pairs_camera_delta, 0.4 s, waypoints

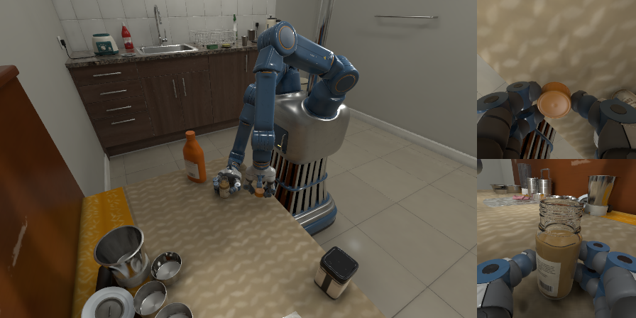R -58 128 944, -23 64 -73, -97 -12 19, 36, tips 0 -30 115, 15 29 117, -16 29 117. L 79 117 833, 0 82 57, -100 -4 7, 29, tips 0 26 115, 15 -25 117, -16 -25 117. Camera 681, -1 -82 -57

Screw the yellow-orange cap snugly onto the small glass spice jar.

R: position x=+0 y=+0 z=+0 grip=-15 thumb thumb_x=+0 thumb_y=+15 thumb_z=-6 index index_x=+0 index_y=-11 index_z=-4 middle middle_x=+0 middle_y=-12 middle_z=-5 | L: position x=-79 y=-65 z=+34 rotation rx=+0.0 ry=+2.6 rz=+1.2 grip=-15 thumb thumb_x=+0 thumb_y=-7 thumb_z=-3 index index_x=-1 index_y=+7 index_z=-3 middle middle_x=+0 middle_y=+7 middle_z=-3
